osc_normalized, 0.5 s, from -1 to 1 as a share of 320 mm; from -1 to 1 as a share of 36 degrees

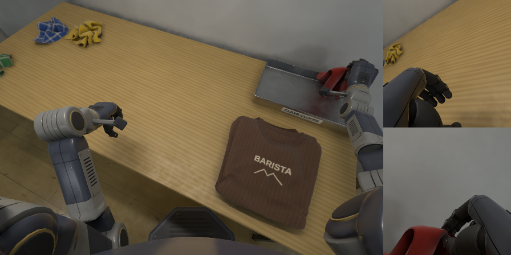R 664 -619 951, 74 -35 -57, 52 -25 82, 0, tips 11 46 121, 19 58 126, 4 60 127, -13 52 123, -28 52 109. L 408 244 948, 0 0 -100, -100 2 0, 40, tips 15 -19 124, 21 -74 125, 4 -74 125, -12 -75 121, -27 -77 109. Base. Head 0 60. Camera 100 -2 1483, 50 0 -87, 0 -100 0

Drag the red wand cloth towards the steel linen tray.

[-0.143, 0.068, -0.098, 0.038, 0.072, -0.008, 1.00, 0.000, 0.000, 0.000, 0.000, 0.000, 0.000, 0.000, 0.000, 0.000, 0.000, 0.000, 0.000, 0.000, 0.000, 0.000, 0.000, 0.000, 0.000, 0.000, 0.000, 0.000, 0.17, 0.000, 0.000, 0.000, 0.000, 0.000, 0.000, 0.000, 0.000, 0.000, 0.000, 0.000, 0.000, 0.000, 0.000, 0.000, 0.000, 0.000, 0.000, 0.000, 0.000]
